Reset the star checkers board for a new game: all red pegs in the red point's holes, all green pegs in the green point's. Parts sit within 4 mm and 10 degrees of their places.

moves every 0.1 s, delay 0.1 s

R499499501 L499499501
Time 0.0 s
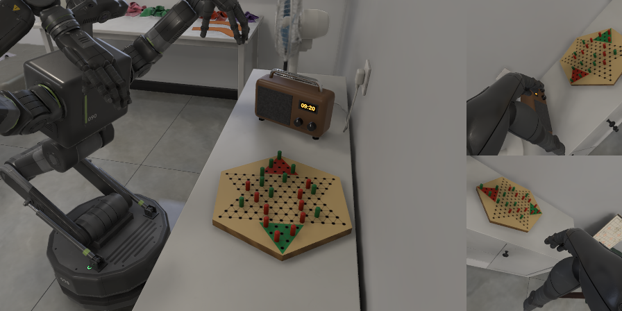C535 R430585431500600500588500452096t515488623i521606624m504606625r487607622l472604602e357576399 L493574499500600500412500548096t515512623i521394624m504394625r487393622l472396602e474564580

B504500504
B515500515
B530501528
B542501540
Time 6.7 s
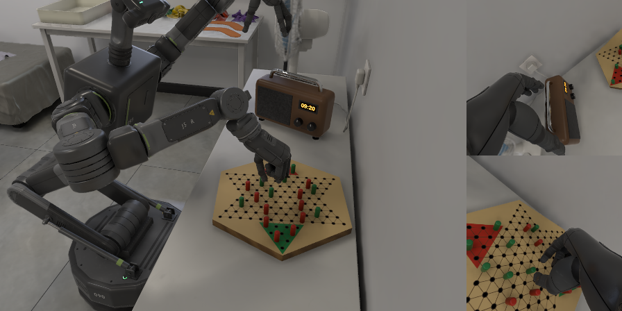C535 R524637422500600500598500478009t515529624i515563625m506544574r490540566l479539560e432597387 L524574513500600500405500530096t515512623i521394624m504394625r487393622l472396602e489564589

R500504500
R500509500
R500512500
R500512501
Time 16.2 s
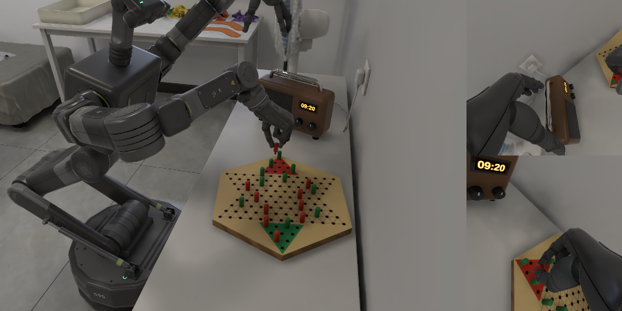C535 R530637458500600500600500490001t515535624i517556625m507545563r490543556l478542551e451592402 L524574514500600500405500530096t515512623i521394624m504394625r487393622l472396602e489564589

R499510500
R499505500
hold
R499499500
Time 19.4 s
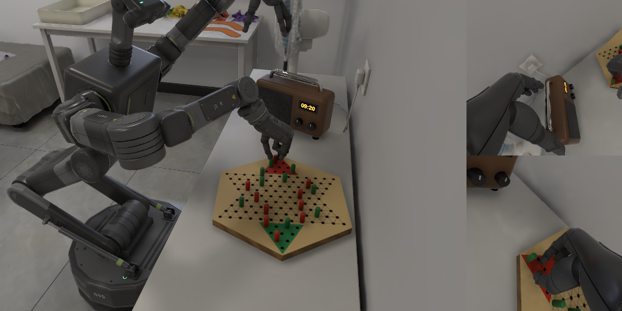C535 R531645458500600500600500491009t516530624i515562626m507545564r490542556l478542551e452596401 L524574513500600500405500530096t515512623i521394624m504394625r487393622l472396602e489564589

R496483497m500498505l500500504
R494486494m499500506l500500502
R492492492m499500505r500500502l500500502
R492498492i500499499m500501504r500500502
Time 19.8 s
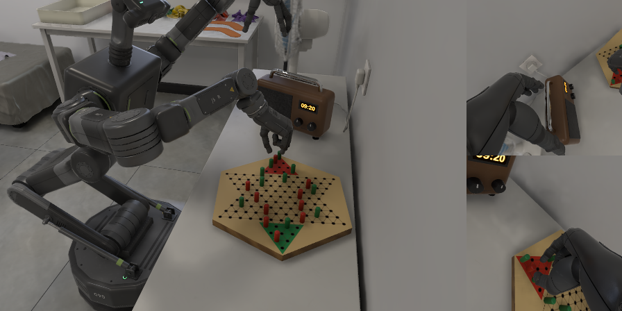C535 R530639456500600500600500490009t515530624i515564626m507543570r490540563l478540556e450593401 L524574514500600500405500530096t515512623i521394624m504394625r487393622l472396602e489564589

R493501493r500500502
R495502495r500500502l501500501
R497502498
hold
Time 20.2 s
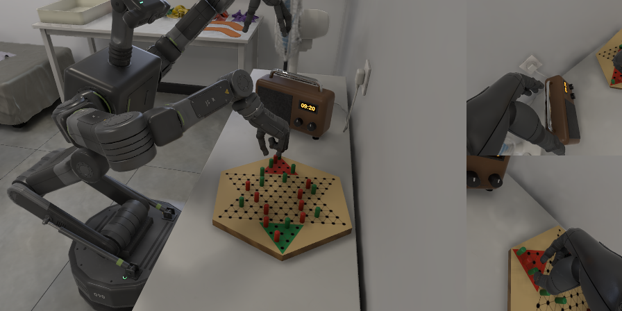C535 R527639453500600500600500491009t515530624i515564625m507543574r490540565l478540558e447594398 L524574513500600500405500530096t515512623i521394624m504394625r487393622l472396602e489564589

R499500500l500499501
hold
hold
R499504500
R499509500
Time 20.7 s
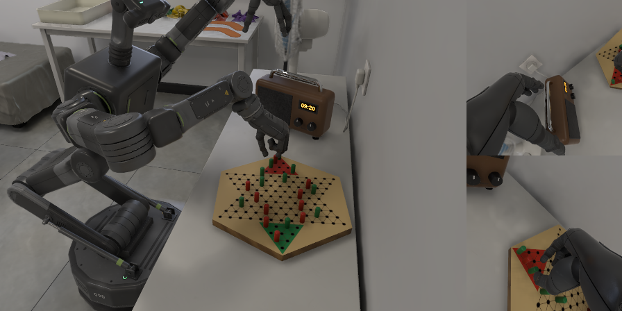C535 R527640453500600500600500491009t515530624i515564625m507543574r490540566l478539559e447594398 L524574513500600500405500530096t515512623i521394624m504394625r487393622l472396602e489564589

R499512500
R499511500t500502500i500499500e501503500
R499507501t500504500i501496500
hold
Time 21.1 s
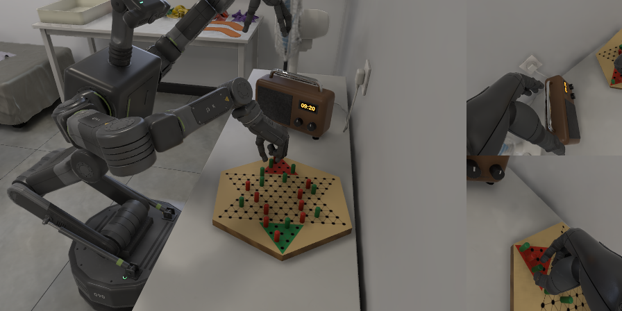C535 R527644453500600500600500491008t515530624i515563625m507543574r490540566l478539559e447596397 L524574513500600500405500530096t515512623i521394624m504394625r487393622l472396602e489564589

R499500500t500503500i500496500
Rt500503500i500496500
Rt500503500i500496500
Rt500501500i500499500
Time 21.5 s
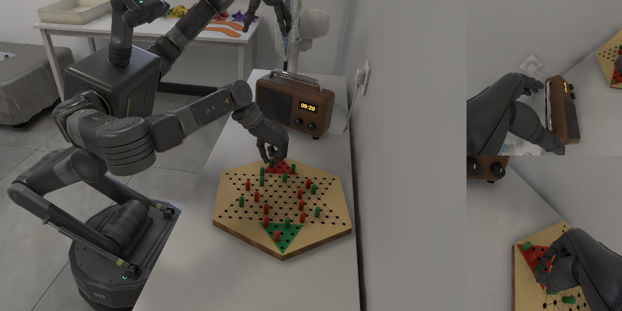C535 R527645453500600500600500491002t515534624i516559625m507544574r490540566l478539559e447596397 L524574513500600500405500530096t515512623i521394624m504394625r487393622l472396602e489564589

R499497500t500505498i501496498m500500499r500500499l501500499
R499494500t501509497i502491497m500500497r500500497l501500497
R499490500t501510496i502490496
R499486501t501510497m500500497r500500497l501501497
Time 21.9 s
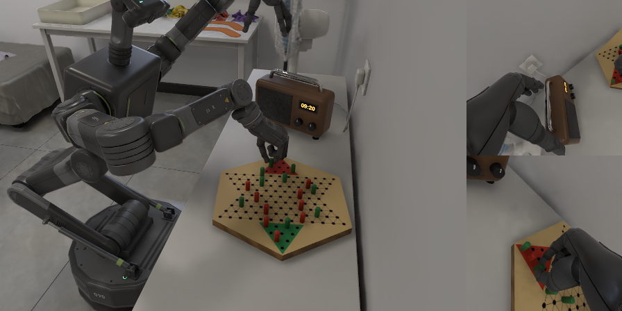C535 R527644453500600500600500491000t515535624i516558625m507544573r490540565l479539558e447596397 L524574513500600500405500530096t515512623i521394624m504394625r487393622l472396602e489564589

R499481501m500500497r500500497
R499477499m500500497l501501498
R500478491m500500497r500500497l500500498
R501482482
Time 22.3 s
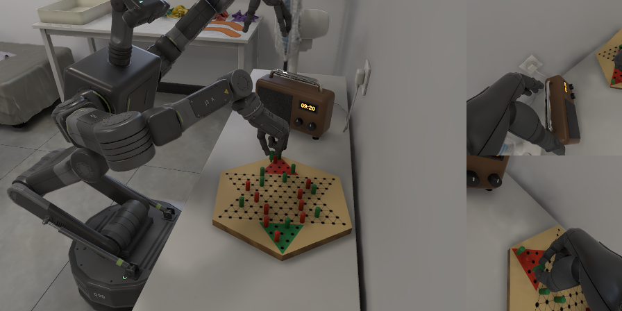C535 R527637453500600500600500491000t515536624i517557625m507544569r490540561l479540555e447593398 L524574513500600500405500530096t515512623i521394624m504394625r487393622l472396602e489564589

R503490468m500500497r500501497l500500498e486500489
R504496455
R505499447m500500497r500501498l500501498
R505498445
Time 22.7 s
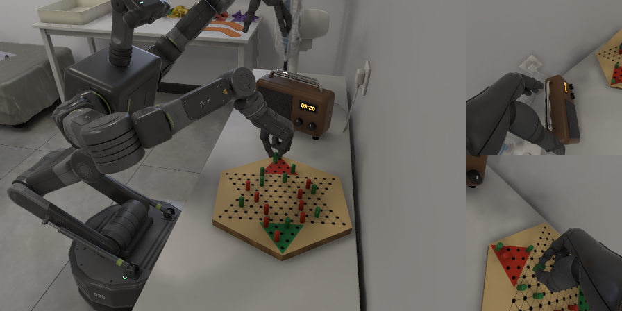C535 R528633440500600500600500491000t515536624i517557625m507544566r490541558l479540552e441593394 L524574514500600500405500530096t515512623i521394624m504394625r487393622l472396602e489565589

R505499444e484508488
R505499444m500501499r500501499l500501499
R505498445
R505499446
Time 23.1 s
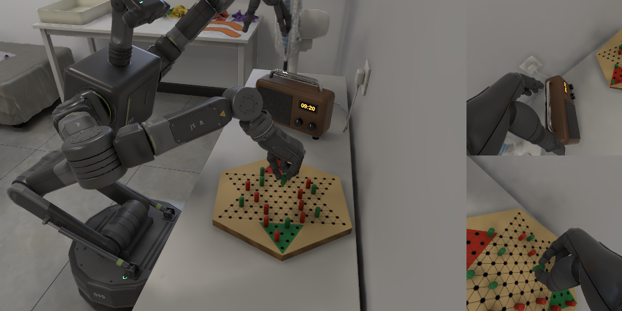C535 R531633416500600501600500491000t515536624i517557625m507544563r490541557l478541551e434597388 L524574513500600500405500530096t515512623i521394624m504394625r487393622l472396602e489564589

R505499449t502510497r499502499
R504500455
R503504469e501503500
R501508483499500499500
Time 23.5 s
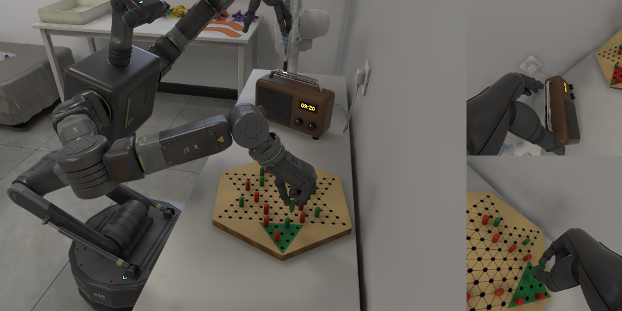C535 R533633395499600501600501491000t516536624i517557625m507545563r490543556l478542550e432601386 L524574513500600500405500530096t515512623i521394624m504394625r487393622l472396602e489564589

R500513494
R500517499
R500515501
R499510501500500500500
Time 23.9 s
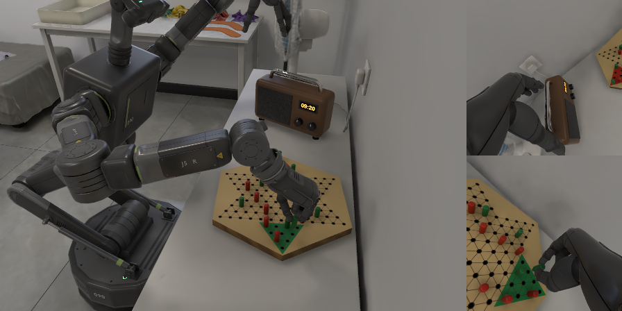C535 R533639390500600500600500491000t516536624i517557625m507545563r490543555l478542550e432603386 L524574513500600500405500530096t515512623i521394624m504394625r487393622l472396602e489564589

hold
R499500501
hold
hold
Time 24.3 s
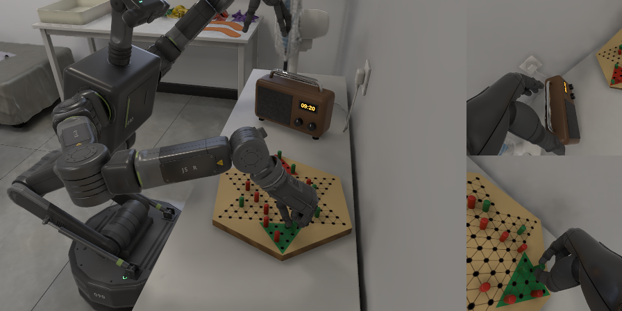C535 R533642390500600500600500491000t516536624i517557625m507545563r490543555l478542550e431604385 L524574513500600500405500530096t515512623i521394624m504394625r487393622l472396602e489564589

hold
hold
R499498502
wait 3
R499499501
R499500501
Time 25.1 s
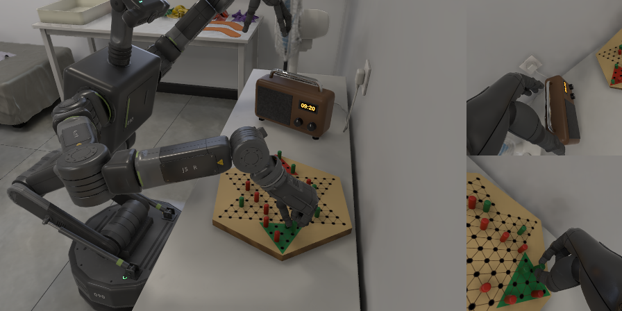C535 R533642390500600500600500491000t516536624i517557625m507545563r490543555l478542550e431604385 L524574513500600500405500530096t515512623i521394624m504394625r487393622l472396602e489564589

R499502501
R499503501
hold
hold
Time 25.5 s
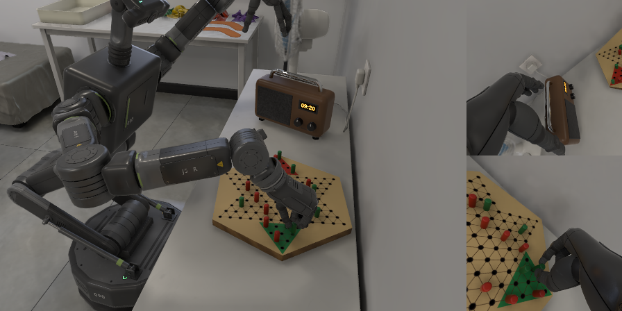C535 R533643390500600500600500491000t516536624i517557625m507545563r490543555l478542550e431605385 L524574513500600500405500530096t515512623i521394624m504394625r487393622l472396602e489564589

hold
R499502501
R499505501t501507498i500493498
R499504501t500502499i500498499
R500501501t500499500i500501500
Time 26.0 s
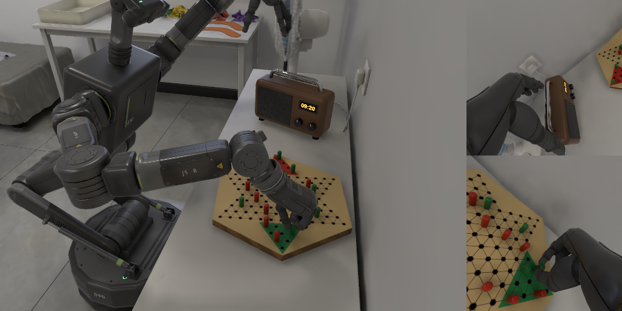C535 R533645390500600500600500491001t516536624i516558625m507545563r490543555l478542550e431605385 L524574513500600500405500530096t515512623i521394624m504394625r487393622l472396602e489564589

Rt500499500
Rt500498500i500502500
hold
R499498501
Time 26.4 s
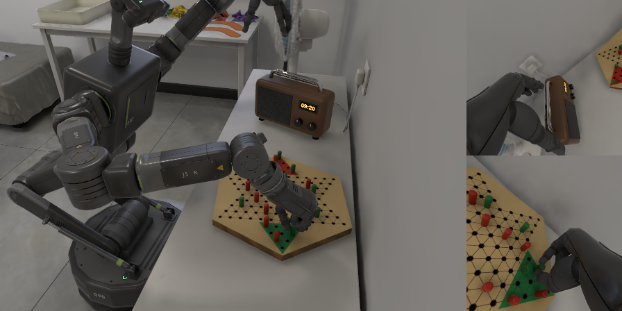C535 R533645390500600500600500491004t516534624i516559625m507545563r490543555l478542550e431606385 L524574513500600500405500530096t515512623i521394624m504394625r487393622l472396602e489564589

R499494501t500498500i500502500m500498503r500498504l500499503
R499489502m500497505
R502484508t500498501i499502501m499499507r500498507l501498506
R505482516r500500504l501499503
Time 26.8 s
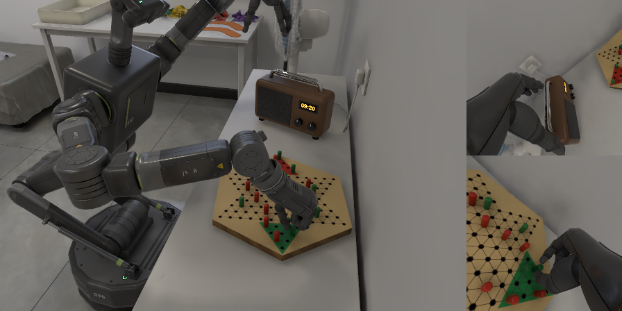C535 R533643390500600500600500491006t515532624i516562625m507543566r490542559l478541553e431605385 L524574513500600500405500530096t515512623i521394624m504394625r487393622l472396602e489564589

R509485528i499501500m500500503r500500504l501498503e514489509
R513491537m500500502l501499503e519489512
R514497538m500500502r500500502
R511501533m500500502r500500502
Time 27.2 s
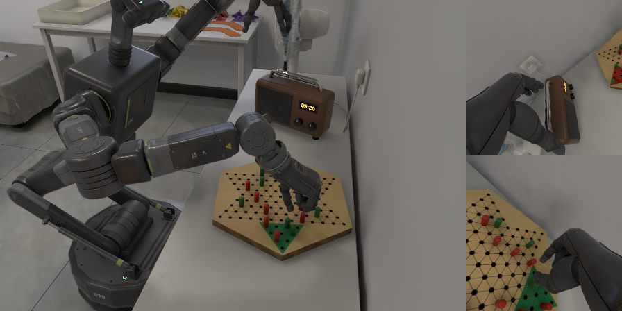C535 R537638400500600500600500491008t515530625i515563625m506542571r490541564l479539558e436601388 L524574513500600500405500530096t515512623i521394624m504394625r487393622l472396602e489564589

R507503523m500501502
R503503512r500499501l500500501
Rm500501501
R499500502
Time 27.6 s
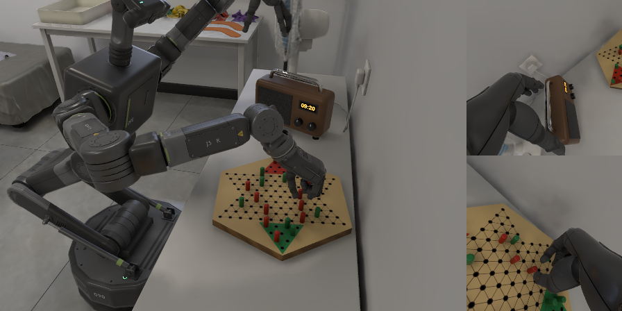C535 R541639410500600500600500491008t515530625i515564625m506543573r490541566l479539559e441601391 L524574513500600500405500530096t515512623i521394624m504394625r487393622l472396602e489564589

hold
hold
R499503500
R499508499
R499511500
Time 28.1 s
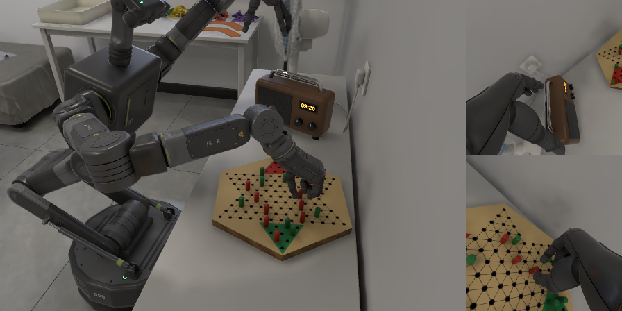C535 R541640411500600500600500491008t515530625i515564625m507544574r490540566l479539560e441601391 L524574513500600500405500530096t515512623i521394624m504394625r487393622l472396602e489564589

R499511500t499504500i500498500
R499507501t500506500i501495500
R499502501t500506499
Rt500506499i500495500
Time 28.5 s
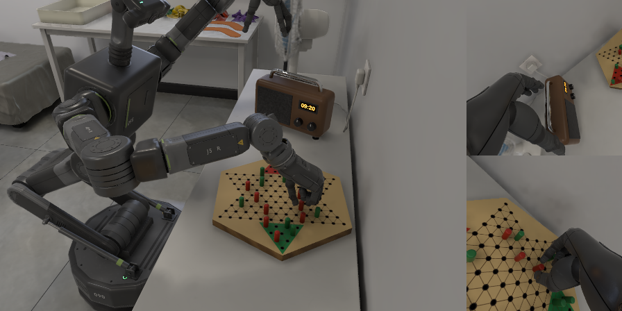C535 R541645410500600500600500491004t515533625i515562625m507544574r490540566l479539560e441603391 L524574513500600500405500530096t515512623i521394624m504394625r487393622l472396602e489564589

Rt500502500i500499500
Rt501505498i501495498m500500499r500500499l500501499
Rt501509497i502490497m500500497r500500497l501500497
R500497500t501511496i502489496l501500497
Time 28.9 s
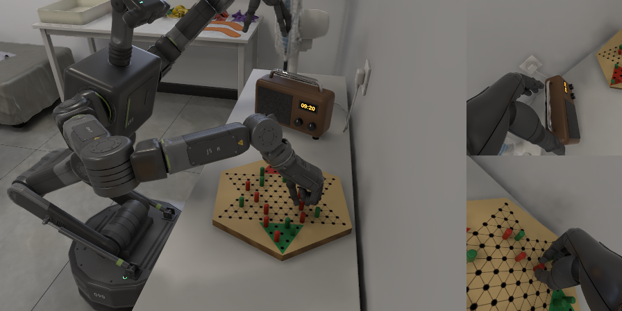C535 R541645410500600500600500491001t515536625i516560626m507544574r490540566l479539559e441603391 L524574513500600500405500530096t515512623i521394624m504394625r487393622l472396602e489564589

R500494500m500500497r500500497l501501497
R499489501t501511496i501489496m500500497r500500497l501501497
R499486501m500500497r500500497
R499481501t501511497m500500497r500500497l500500498
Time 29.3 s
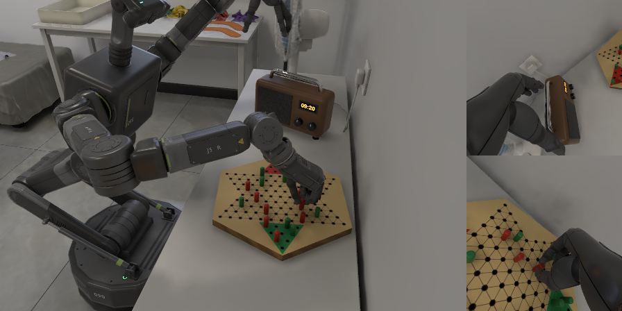C535 R541643410500600500600500491000t515537624i516558625m507544570r490540562l479540555e441603391 L524574513500600500405500530096t515512623i521394624m504394625r487393622l472396602e489564589

R499478502e501489504
R498479508m500500497r500501497l500500498
R496482516
R494490528m500500497l500501498
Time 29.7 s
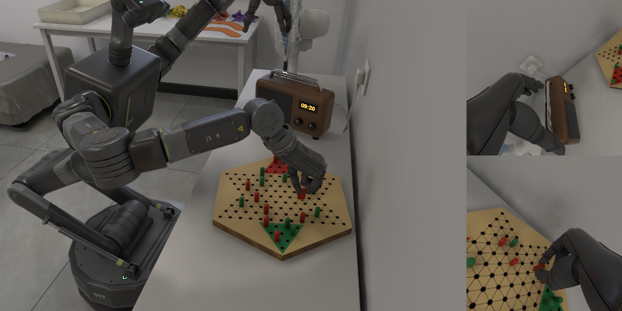C535 R541635411500600500600500491000t515537624i516558625m507544566r490540559l479540553e441599392 L524574513500600500405500530096t515512623i521394624m504394625r487393622l472396602e489564589

R492495537
R490499544m500501498r500501499l500501499
R490498546e509492509
R490498548e510490511
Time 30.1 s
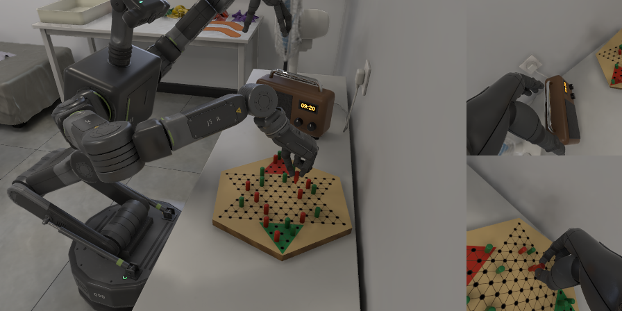C535 R538633425500600500600500491000t515537624i516558625m507544563r490541557l478541551e443596394 L524574513500600500405500530096t515512623i521394624m504394625r487393622l472396602e489564589

R490499547r500501499l500501500e512490513
R491499543
R492500538
R494504527
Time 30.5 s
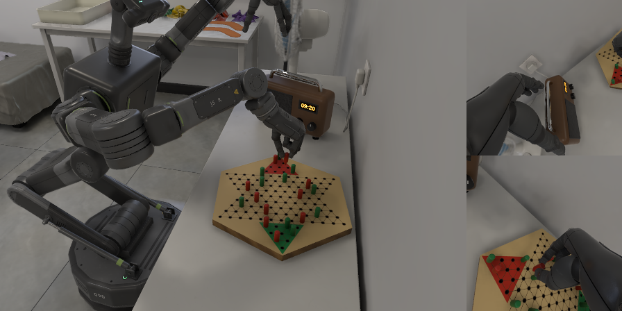C535 R535633445500600500600500491000t515537624i516558625m507545563r490542556l478542551e447592399 L524574513500600500405500530096t515512623i521394624m504394625r487393622l472396602e489564589

R496509516
R498514507
R499516502
R499515500
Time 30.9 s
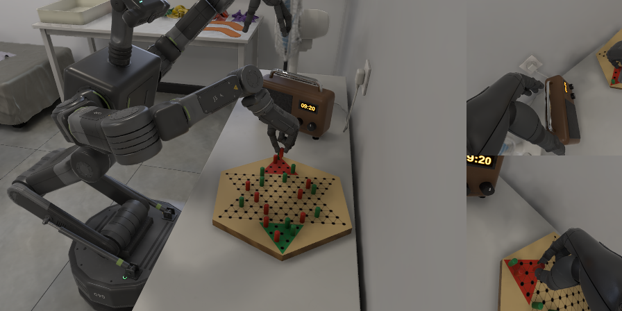C535 R533637453500600500600500491000t515537624i516558625m507545563r490542556l478542551e450593401 L524574514500600500405500530096t515512623i521394624m504394625r487393622l472396602e489564589

R499511499
R499505500
hold
hold
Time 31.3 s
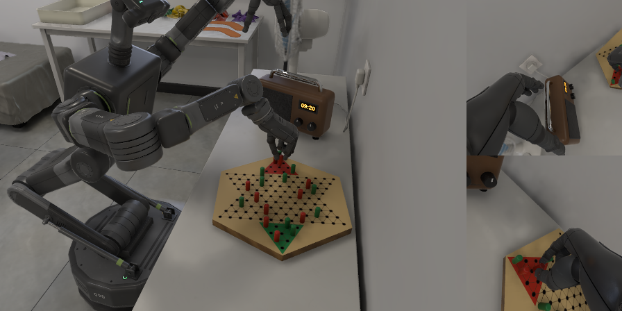C535 R533642453500600500600500491000t515537624i516558625m507545563r490542556l478542551e450595400 L524574513500600500405500530096t515512623i521394624m504394625r487393622l472396602e489564589

hold
R498500500
R498501501
R499502501
R499503501
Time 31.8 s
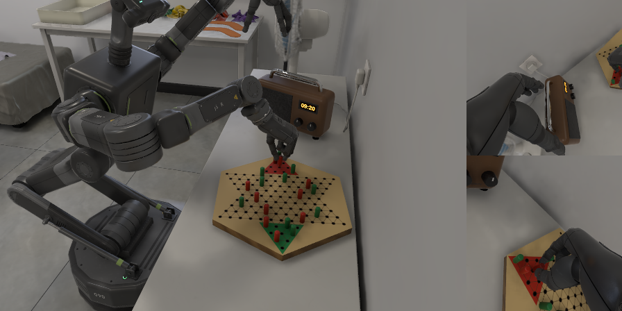C535 R533642453500600500600500491000t515537624i516558625m507545563r490542556l478542551e450596400 L524574513500600500405500530096t515512623i521394624m504394625r487393622l472396602e489564589

hold
hold
hold
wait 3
R499499499
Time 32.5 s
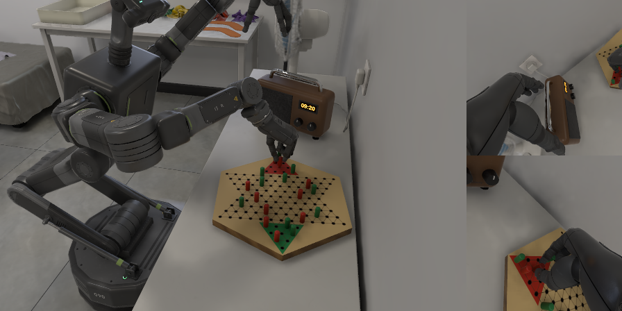C535 R533643453500600500600500491000t515537624i516558625m507545563r490542556l478542551e450596400 L524574513500600500405500530096t515512623i521394624m504394625r487393622l472396602e489564589

hold
hold
hold
R499501500e501499501
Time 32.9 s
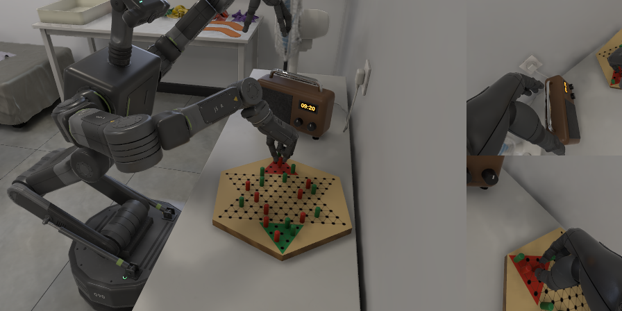C535 R533643453500600500600500491000t515537624i516558625m507545563r490542556l478542551e450596400 L524574513500600500405500530096t515512623i521394624m504394625r487393622l472396602e489564589

R499504500t500508497i501492497e501499501
R499504500t500503499i500497499
R499501500t500499500i500501500
Rt500499500i500501500
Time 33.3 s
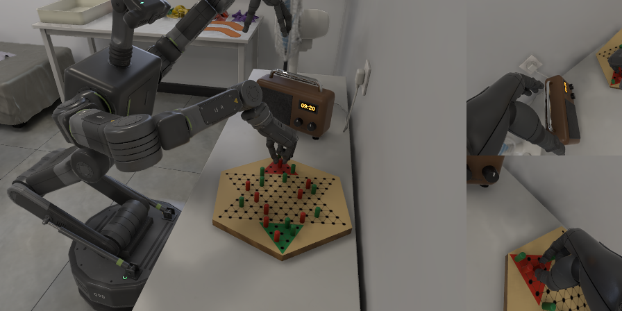C535 R533645453500600500600500491001t515536624i516559625m507545563r490542556l478542551e450596400 L524574513500600500405500530096t515512623i521394624m504394625r487393622l472396602e489565589

Rt500498500i500502500
Rt500498500i499502500
Rt500497500i499503500
R499494501t500496500i500502500m500500502r500498502l500499501
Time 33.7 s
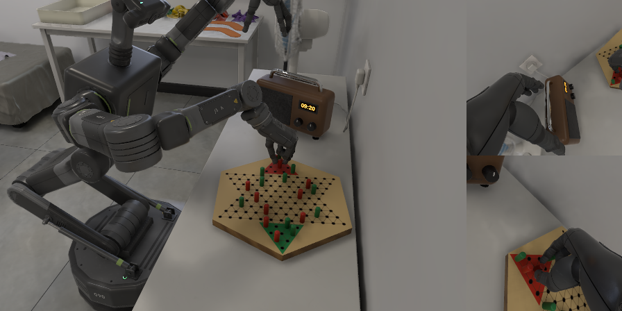C535 R533645453500600500600500491005t515533624i515562625m507545563r490542556l478542551e450596400 L524574513500600500405500530096t515512623i521394624m504394625r487393622l472396602e489564589

R499489501i500501500m500500504r500498506l501498505
R499484504m500499505l500499503
R500483508m499499508l501499505
R501487514r500500502l501499504
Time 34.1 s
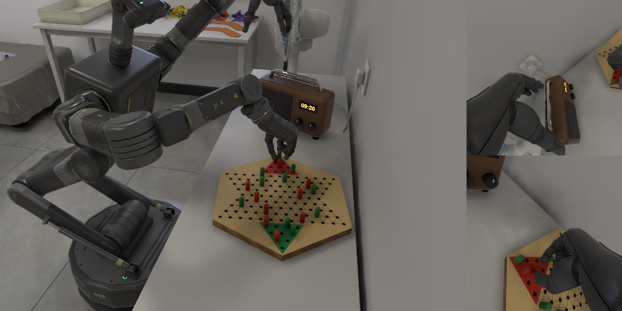C535 R533641454500600500600500491009t515530624i515563625m507544568r490540561l478540555e450595400 L524574513500600500405500530096t515512623i521394624m504394625r487393622l472396602e489564589

R501493518m500500505r500500502
R500498518m500500502r500500502l500500502
R500500516r500500502
R500502511m500500501r500500502l500500501
